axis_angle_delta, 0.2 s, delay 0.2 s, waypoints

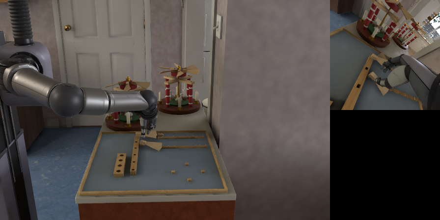R 468 -48 68, -16 7 -98, 27 96 2, 24, tips 12 21 105, 20 57 105, 5 58 105, -8 34 55. Base. Camera 512 -1209 598, 3 94 -35, 100 -3 -1

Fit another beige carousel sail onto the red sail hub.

position: 0.0 0.1 -0.6; rotation: -0.51 -0.33 0.79 0.5; thumb: 0.0 0.1 0.0; index: 0.0 -0.1 0.0; ring: 0.0 0.0 0.0
base: 0.0 0.0 0.0
